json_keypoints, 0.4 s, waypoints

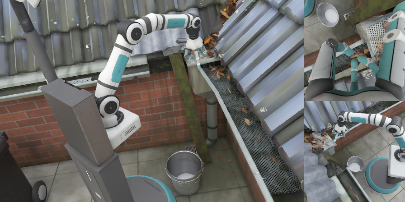R 720 -78 1053, 18 10 -98, 87 -48 11, 19, tips 0 -19 132, 110 -36 132, 10 14 132, -10 14 132, -111 -36 131. Camera -423 -885 1756, 54 61 -58, 66 -74 -16
{"arm": {"points": [698.9, -90.9, 1170.3, 703.1, -69.1, 1050.8, 737.3, -87.8, 1055.0], "thumb": [0.0, -18.8, 131.9], "index": [110.4, -35.5, 131.6], "middle": [10.0, 13.7, 131.7], "ring": [-10.1, 13.7, 131.8], "little": [-110.5, -35.6, 131.4]}}

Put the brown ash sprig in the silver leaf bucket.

{"arm": {"points": [734.7, -66.5, 1144.9, 746.8, -42.4, 1026.3, 773.4, -71.6, 1029.7], "thumb": [0.0, -17.9, 133.1], "index": [113.3, -36.6, 128.6], "middle": [10.5, 14.6, 132.7], "ring": [-10.2, 14.9, 132.8], "little": [-113.4, -36.7, 128.5]}}
